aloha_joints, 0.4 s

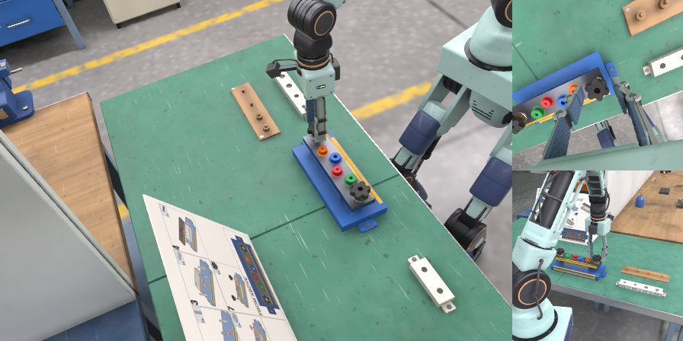R joints 45 29 34 107 -20 50 -157, 475 -143 105, 0 0 -100, -41 -91 0, 54. Torso joints 327. Camera 927 397 841, -28 -56 -78, -79 59 -13
[0.784, 0.503, 0.594, 1.867, -0.356, 0.875, -2.734, 0.39, 0.327]

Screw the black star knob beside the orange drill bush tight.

[0.789, 0.505, 0.601, 1.867, -0.361, 0.875, -2.769, 0.10, 0.327]
